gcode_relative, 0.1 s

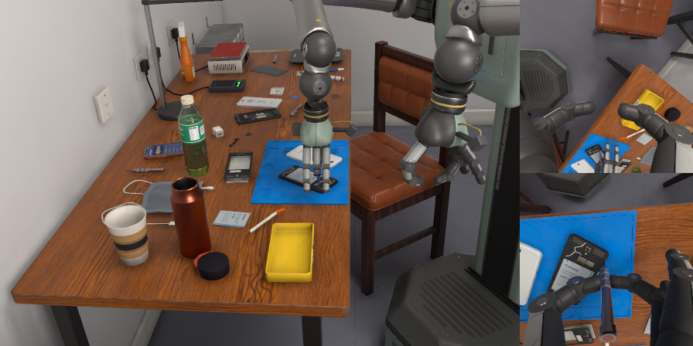R 502 -93 68, 0 0 -100, 51 86 0, 5, tips 0 -13 129, 23 81 144, 0 10 130, -23 81 144. L 473 288 217, 18 1 -98, 98 -2 18, 26, tips 0 23 129, 23 -102 129, 0 -21 131, -23 -102 129. Base. Camera 1066 996 770, -30 -81 -49, -92 39 -8

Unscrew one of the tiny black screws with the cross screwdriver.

T1 G91 G1 X-0.4 Y-0.5 Z-0.2 A-0.1 B0.4 C-12.9 S0.0
T2 G91 G1 X0.0 Y0.0 Z0.0 A0.0 B0.0 C0.0 S26.5
